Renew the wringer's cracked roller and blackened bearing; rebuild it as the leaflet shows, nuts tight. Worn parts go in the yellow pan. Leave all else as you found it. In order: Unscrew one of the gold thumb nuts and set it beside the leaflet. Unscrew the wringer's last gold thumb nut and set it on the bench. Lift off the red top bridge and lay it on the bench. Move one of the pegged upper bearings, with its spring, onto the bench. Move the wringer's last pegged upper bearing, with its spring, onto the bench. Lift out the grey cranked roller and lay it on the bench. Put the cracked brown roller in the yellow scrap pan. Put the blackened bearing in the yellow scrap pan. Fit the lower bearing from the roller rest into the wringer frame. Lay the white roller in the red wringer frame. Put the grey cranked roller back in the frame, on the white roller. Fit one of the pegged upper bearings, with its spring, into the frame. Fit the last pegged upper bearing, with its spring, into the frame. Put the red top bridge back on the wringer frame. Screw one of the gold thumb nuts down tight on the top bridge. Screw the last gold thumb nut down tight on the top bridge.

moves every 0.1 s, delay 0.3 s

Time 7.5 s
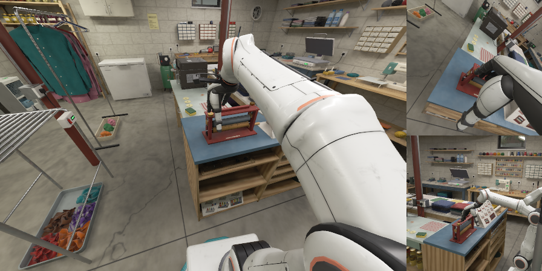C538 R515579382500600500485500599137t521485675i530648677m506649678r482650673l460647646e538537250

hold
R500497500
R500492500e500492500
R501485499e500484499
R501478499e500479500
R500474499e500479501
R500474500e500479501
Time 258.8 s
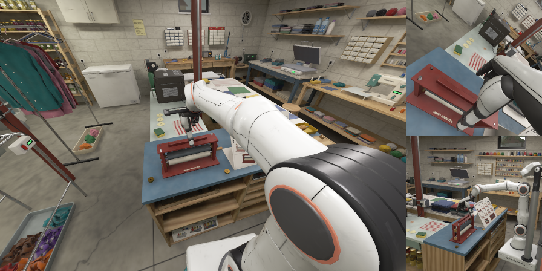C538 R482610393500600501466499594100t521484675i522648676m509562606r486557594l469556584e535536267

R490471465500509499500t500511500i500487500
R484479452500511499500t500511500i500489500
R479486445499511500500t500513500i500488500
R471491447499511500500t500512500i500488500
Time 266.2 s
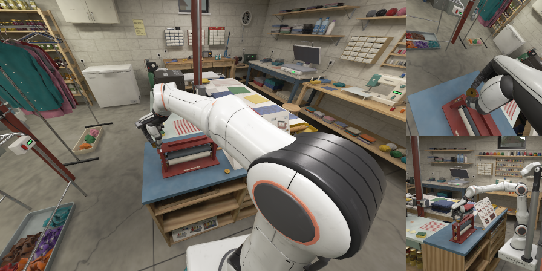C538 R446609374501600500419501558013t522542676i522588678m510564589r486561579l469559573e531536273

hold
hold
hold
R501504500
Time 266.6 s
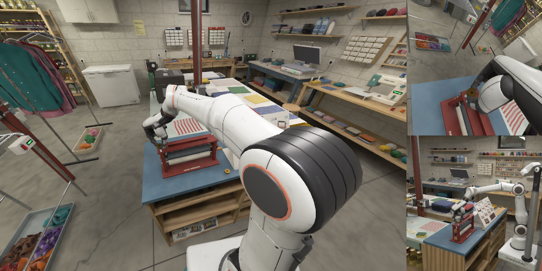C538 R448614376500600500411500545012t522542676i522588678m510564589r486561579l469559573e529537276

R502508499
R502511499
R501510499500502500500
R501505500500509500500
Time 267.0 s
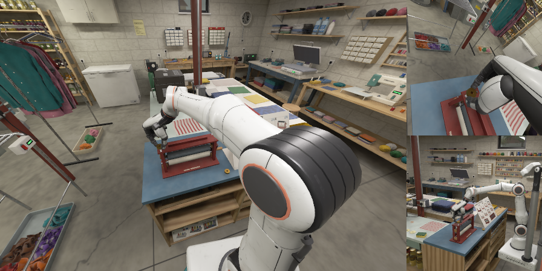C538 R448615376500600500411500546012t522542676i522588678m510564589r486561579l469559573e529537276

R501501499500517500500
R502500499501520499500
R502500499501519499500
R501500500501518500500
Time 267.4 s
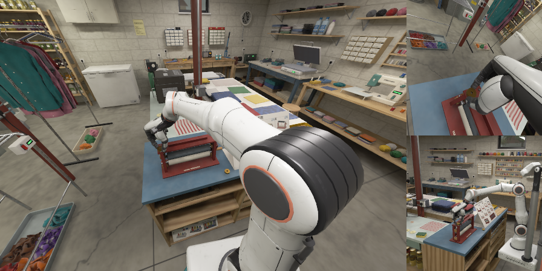C538 R448619376500600499416501554012t522542676i522588678m510564589r486561579l469559573e529537276

R502500500501518500500
R502500499501519499500
R501500500500519499500
R501500500500512500500
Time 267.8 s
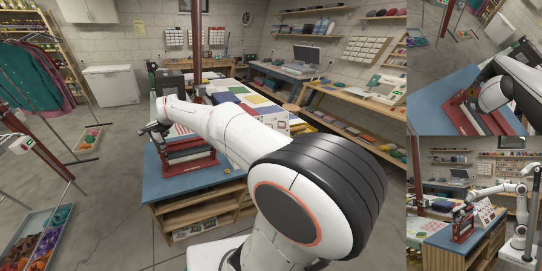C538 R448619376500600499436501576012t521542676i522588678m510564589r486561579l469559573e531536272

Rt502514496
hold
hold
Rt501507498i501494498
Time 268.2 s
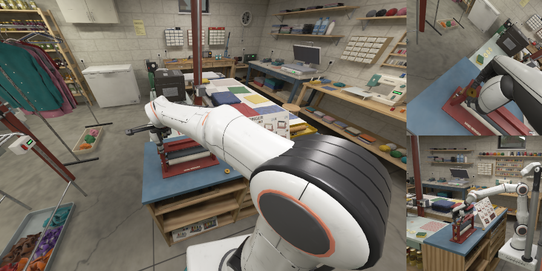C538 R448619376500600500454500589012t521542676i522588678m510564589r486561579l469559573e531536270

Rt499500500i500500501
Rt500499500i500501500
Rt500499500i500501500
Rt500498500i500502499
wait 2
Ri499502500m500498504r500498503l501498503
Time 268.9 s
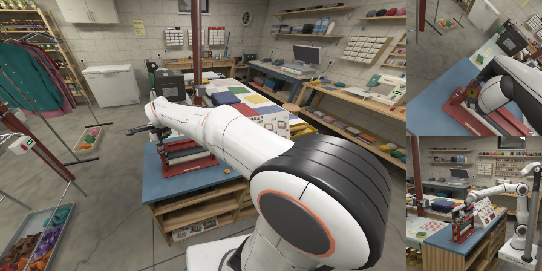C538 R448619376501600500454501589015t521540676i522590678m510564589r486561579l469559573e531536270

R499499493m500499508r500499505l501497504
R494499481m499499510r500496506l501497508
R504498484i500501500m499500505r500498508
R527499500m500500503r500499506l500500505
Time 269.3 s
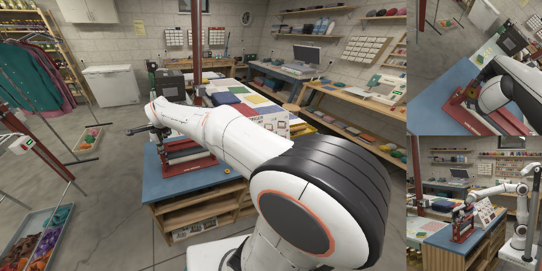C538 R448619376500600500454501589017t521539676i522592677m510562591r486559582l469558574e531536270

R530500518i500493499m500500503r500501504l500500503
R507501527i500486499m500500503r500500502
R478500520m500500503r500500502l501500501
R461500500i500499500m500500503l501500501
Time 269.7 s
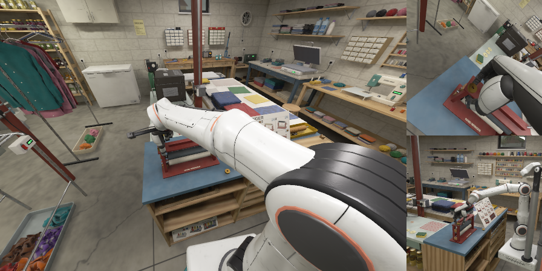C538 R453619374500600500453500588022t521539676i521602679m509562599r486557590l469556582e535536266

R470499481i500501500m500500503
R495500471t510512500i500502500r500500501
R523499479t505509500
R541498499t501502500m500500501
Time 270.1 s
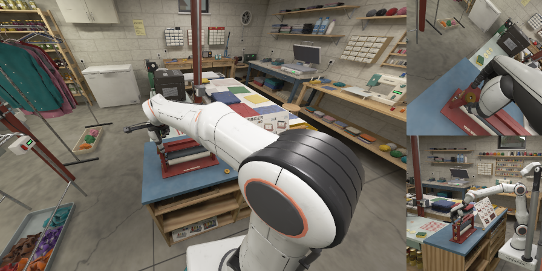C538 R444619378501600499453502588027t515529677i522593678m509561603r486557592l470556584e528537273

R532499519t499499500
R508501528i500487498
R478500520i500493499
R461501500i500499500
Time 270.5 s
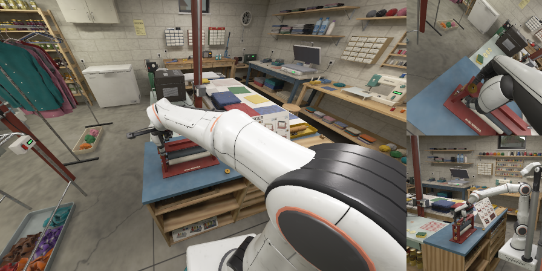C538 R453619374500600501453500588021t523541677i521603679m509561604r486557593l470556584e535536266

R470500481
R496498471t508512499
R524498480t503508499
R541498500t500501500m499501501r500500501
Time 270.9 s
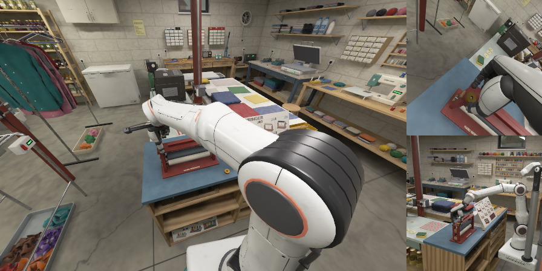C538 R444619377501600499453502588027t517529678i522593678m509561605r486557593l470556584e529537273

R532500518
R507502528i499487498
R478500520
R461500500i500499500
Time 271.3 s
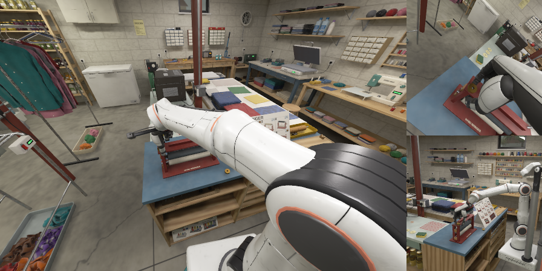C538 R453619374500600501453500588021t522540677i521603680m509562605r486557594l470556584e535536266

R470499481
R495499471t509511499
R524499480t504508499
R541498500t501501500
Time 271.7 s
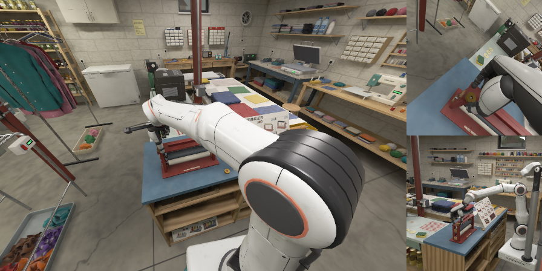C538 R444619377501600499453502588028t516529678i522594678m509562605r486557594l470556584e529537273

R532499519t499500500
R507501528t499499500i499487498
R478500520
R461501499i500499500
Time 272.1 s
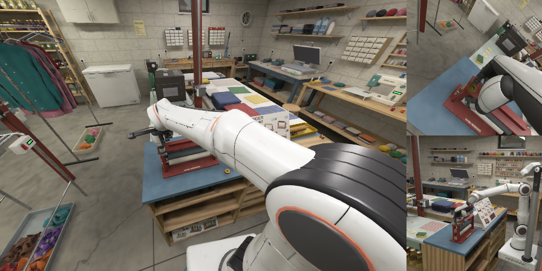C538 R453619374500600501453500588022t522540677i521603680m508562606r486557594l470556584e535536266

R470499481
R495498471t509512499i501501500m499500500
R524499480
R541499499t500501500
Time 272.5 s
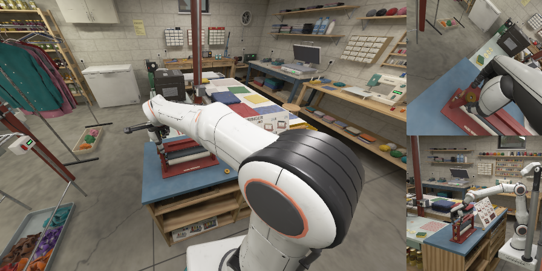C538 R444619377501600499453502588028t516529678i522593678m508562606r486557594l470556584e529537273

R532500519
R507501528t499499500i500487498
R478500520i500492498
R461500499i500498500
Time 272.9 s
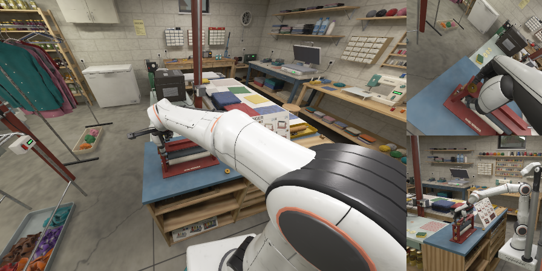C538 R453619374500600501453499588022t522540677i522604680m508562606r486557594l470556584e535536266

R470499481
R495498472t508511499i500501500
R512499475t504508499m499500500
R511499487t501502500
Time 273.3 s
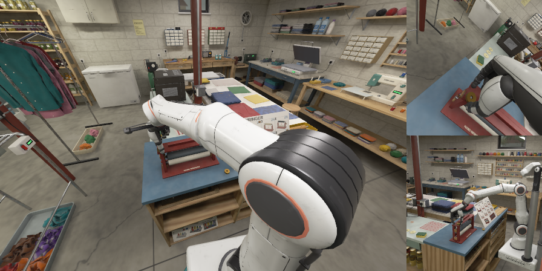C538 R444619377501600499453502588027t517529678i523594678m508562605r486557594l470556584e529537273

Rt499499500
hold
R501499500
hold
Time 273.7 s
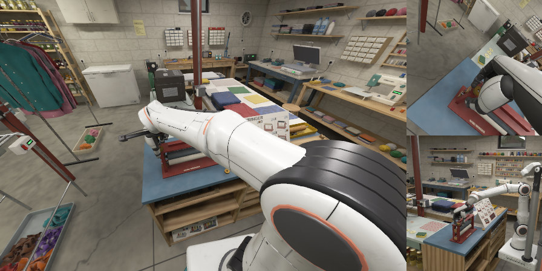C538 R446619370500600500454500589017t522540677i524594678m507562605r486557594l470556584e533536267

Rm499500500
Ri499500500
R502498499
Rm499500500
hold
Rm498500500
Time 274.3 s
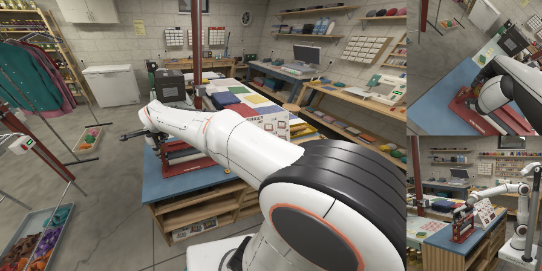C538 R446619370500600500454501589018t521539677i524594678m506562605r486557594l470556584e533536268

R505499501
R521499508m498500500
R535499517i499500500m498500500
R523501526i497493499m498500500
R493501526i498487498
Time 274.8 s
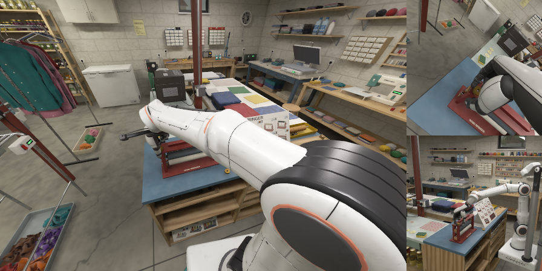C538 R447619370500600500453500588019t521539677i525595678m505562606r486557594l470556584e534536267

R467500511i500493499m498501502
R462500489i503496499m498501502
R482498474t506507499i503497499
R509498473t507512499m498501501
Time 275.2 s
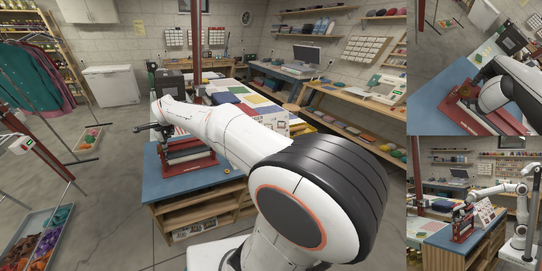C538 R450619380500600499453501589021t520537677i525597679m504560603r486557594l470556584e531536271

R534498489t502504500i501499500m499501501
R540499510t499500500m499501501
R521501525t499499500i498494499
R494501527499501499500i496487498r499500499
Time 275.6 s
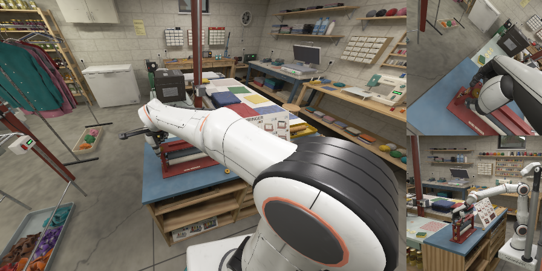C538 R447619371501600500454500589017t522540677i529594678m502561604r486557594l470556584e532536269

R468500510
R461500489i499496499m500501501
R482498474
R510498473t508512499
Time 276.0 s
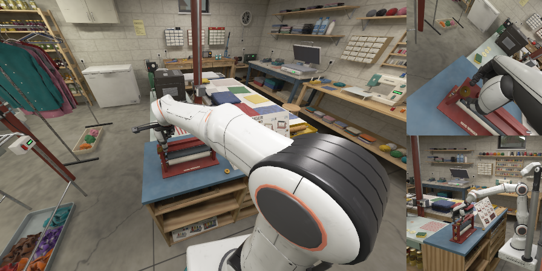C538 R450619380501600499454501589020t520538677i530597679m501560604r485557594l470556584e531536271

R534498488t502504499
R540499509t500501500
R520501525t499499500i498493499
R493501527i497486498m500501501
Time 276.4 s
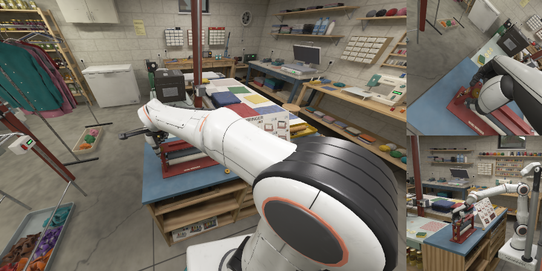C538 R447619371501600500454500589017t522540677i530596678m501560603r485557594l470556584e532536269

R469500510
R462500489i499496499
R481498474m500501501
R509498473t507511499i500497500r499500500
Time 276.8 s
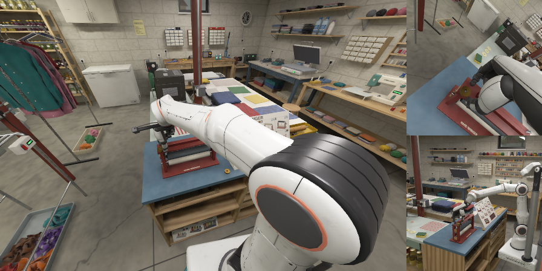C538 R450619380501600499454501589020t520537677i529597678m501560603r485557594l470556584e531536271

R534499489t502504500
R540499510t500501500
R520500525t499499500i498493499m500501501
R493501526i496486498m500501501
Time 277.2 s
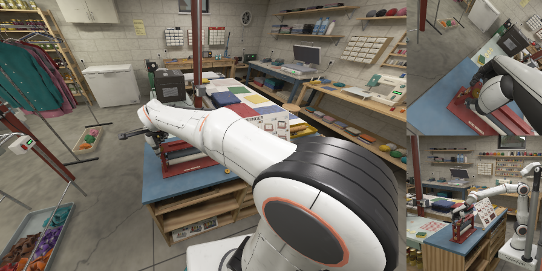C538 R447619371501600500454500589018t522539677i530597678m501560603r485557594l470556584e532536269

R469500510i498493499
R462500490i499496499
R482499475m500501501
R509499472t508512499
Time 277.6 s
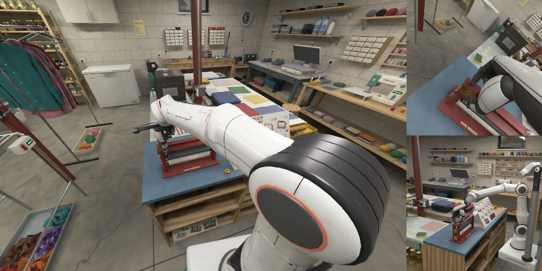C538 R450619380501600499454501589020t520538677i529597679m501560603r484557594l469556584e531536271

R534498489t502504500
R540498510t500501500
R520501525t499499500m500501501
R493501526i497487498m500501502
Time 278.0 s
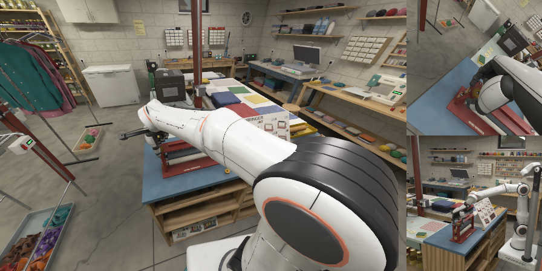C538 R447619371501600500454500589018t522540677i530596678m501560603r484557594l469556584e532536269

R468500510i498493499m500501502
R462500489i499496500m500501501
R482498475r501500500
R510498473t507512499
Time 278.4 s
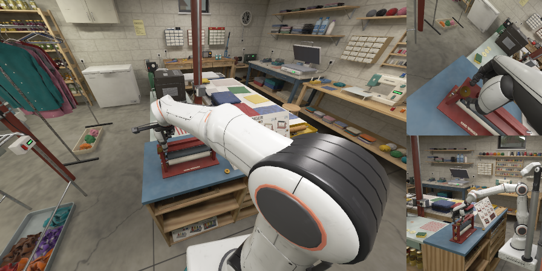C538 R450619380501600499454501589020t520537677i529597678m501560603r484557594l469556584e531536271

R534498489t502504499i500496499
R540499510t500501500
R519501525t499499500i498492498
R496501527i497486498m500501502
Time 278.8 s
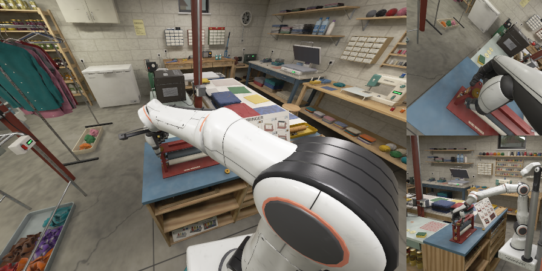C538 R447619371501600500454500589018t522540677i529598679m501560603r485557594l470556584e532536269

R489500518i498493499m500501501
Ri499496500
R500499500i499497500
Ri498497500
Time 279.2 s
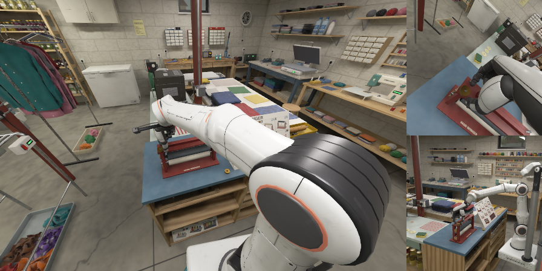C538 R452619381501600499454501589018t522539677i529597678m501560603r485557594l470556584e531536271

R501499500
R496499498i497496499
R479499491i496496499
R468499482i496495499
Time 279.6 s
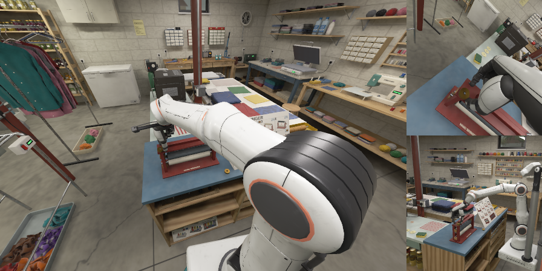C538 R451620381501600500454501589019t521538677i529596679m501560603r485557594l470556584e530536273

R484499473t509506500i498496500
R512500474t508512499i501497500m499501502
R535499490t502503499i502497499
R539499511t499500500i501497499
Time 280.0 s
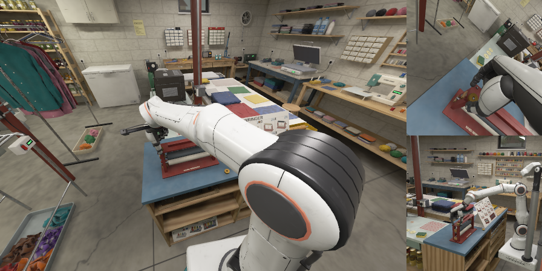C538 R443619376501600500454501589023t519534677i527596678m502559602r485557594l470556584e529536273

R518500526i498492498m500501501r499500500
R490501526i497486498m500501501
R467500508i498494499
R464500487i499497500
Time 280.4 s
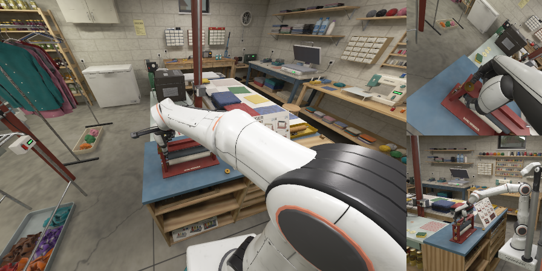C538 R455619375500600500454500589020t522540677i530601679m501560604r485557594l470556584e535536266

R485499474m500501501
R512499474t506511499i500498500
R535498491t502503499
R539499511t500500499
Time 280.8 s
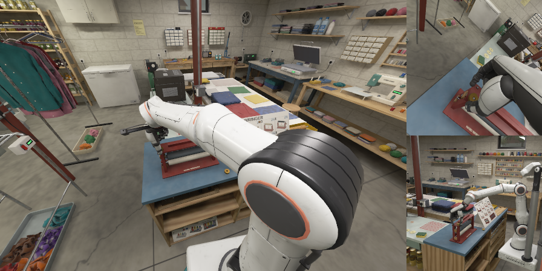C538 R443620376501600499454501589023t520534677i529597679m501560603r484557594l469556584e529537273

R517501526t499499500i497492498m500501501
R490501525i497486497m500501501
R467500508i498493499
R464500488i499496500
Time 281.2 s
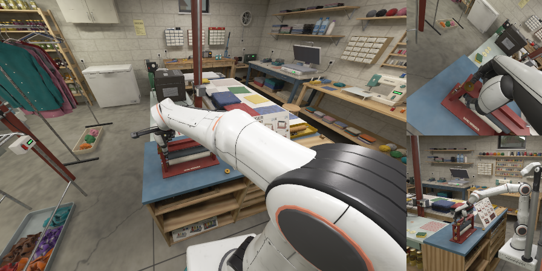C538 R455619375500600500454500589020t522540676i530602679m501560603r484557594l469556584e535536266

R485499474i499497500
R512499474t506511499
R535498491t502503499i500497499
R539498512t500500499
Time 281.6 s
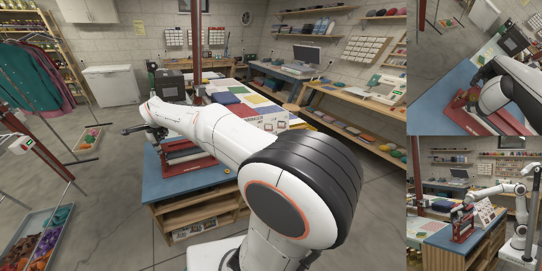C538 R444620377501600499454502589027t517530678i529597678m501560603r484557594l469556584e528537273

R518501526t499499500i498491499
R490501525i497486498m499501501
R467500508i498494499
R463500487i499496499m500501501
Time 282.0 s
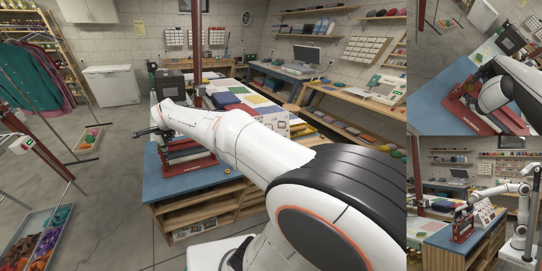C538 R455619375500600500454500589020t522540676i530601679m501561604r484557594l469556584e535536266

R484499473t507506500
R511498473t510512499i498497500
R535498491t502503500i499498500
R539499512
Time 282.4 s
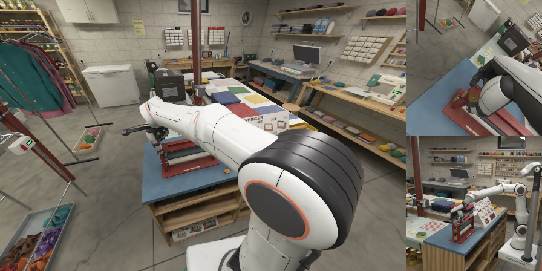C538 R443620376501600499454501589023t518534677i530596678m501560603r484557594l469556584e529537273

R518501527t499499500i498492498m500501501
R491501526i497486498m500501502
R467500509i498493499m500501501
R464500487i499496500
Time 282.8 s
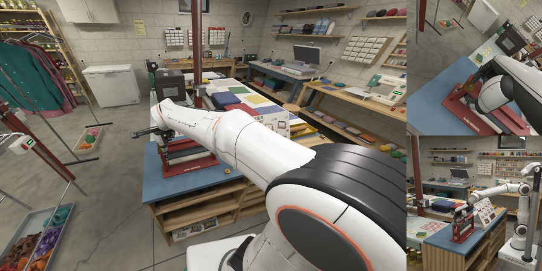C538 R455620375500600500454500589020t522540677i530601679m501560603r484557594l469556584e535536266

R485499474t506508499m500501501
R512498474t507512499
R535498490t501503499
R540498510t500496500i502500499
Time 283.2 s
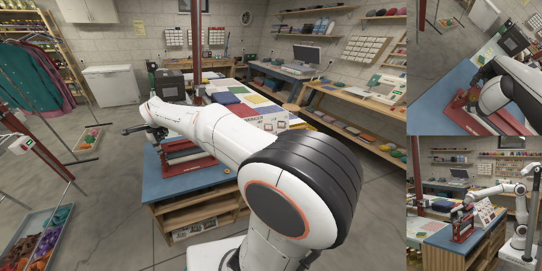C538 R443620376501600499454501589023t519534677i529597679m501560603r484557594l469556584e529537273

R527499521t499495500i499496498m500501501
R507499517i496489498m500501501
R485498504502500501500
R477499493504500502500i499498500
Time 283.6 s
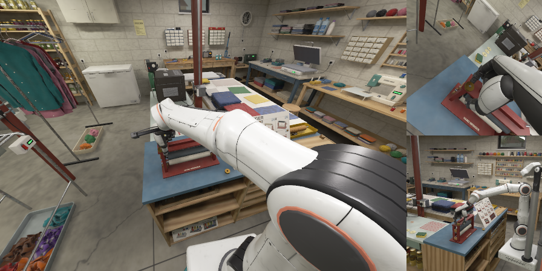C538 R455619375500600500454500589023t522538676i531603679m501560603r484557594l469556584e535536266

R485499492504500501500i500498500
hold
hold
Ri499498500
